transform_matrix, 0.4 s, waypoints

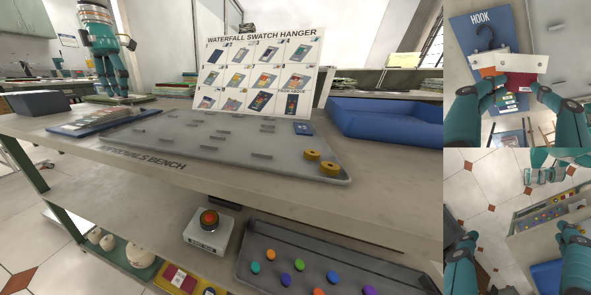R 286 -240 256, 0 -1 -100, 0 100 -1, 126, tips 0 -75 146, 12 74 147, -12 74 147. L 295 571 89, 0 -1 -100, 12 -99 1, 38, tips 0 31 145, 12 -25 146, -12 -25 146. Base. Camera 161 61 137, 66 60 -45, 67 -74 0
right matrix: -1.000 0.002 -0.005 0.286 0.002 1.000 -0.008 -0.240 0.005 -0.008 -1.000 0.256; gripper: 0.126; thumb: 0.000 -0.075 0.146; index: 0.012 0.074 0.147; middle: -0.012 0.074 0.147
left matrix: 0.993 0.115 -0.001 0.295 0.115 -0.993 -0.015 0.571 -0.002 0.014 -1.000 0.089; gripper: 0.038; thumb: 0.000 0.031 0.145; index: 0.012 -0.025 0.146; middle: -0.012 -0.025 0.146
base: 0.000 0.000 0.000

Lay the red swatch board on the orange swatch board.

right matrix: -1.000 0.002 -0.004 0.286 0.002 1.000 -0.009 -0.240 0.004 -0.009 -1.000 0.256
left matrix: 0.940 0.340 -0.005 0.285 0.340 -0.940 -0.006 0.623 -0.007 0.004 -1.000 0.085; gripper: 0.024; thumb: 0.000 0.017 0.141; index: 0.012 -0.015 0.143; middle: -0.012 -0.015 0.143
